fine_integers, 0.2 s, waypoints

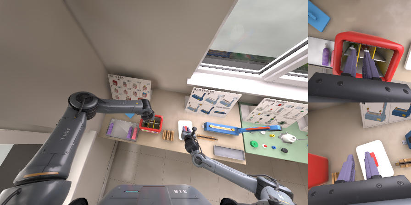R 323 -261 208, 63 -11 -77, -17 -99 0, 26. L 410 44 240, 14 0 -99, -16 -99 -2, 18. Base. Head 0 69. Camera 216 0 1075, 36 0 -93, 0 -100 0
32296,-26099,20757,28901,-2447,10448,2595,40985,4431,23996,-31153,2496,-2116,1843,0,0,0,11,11986

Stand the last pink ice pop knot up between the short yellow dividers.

32301,-26034,20753,28898,-2456,10447,2595,41048,9361,24560,-31063,2463,-4162,1843,8,-13,1,16,11986
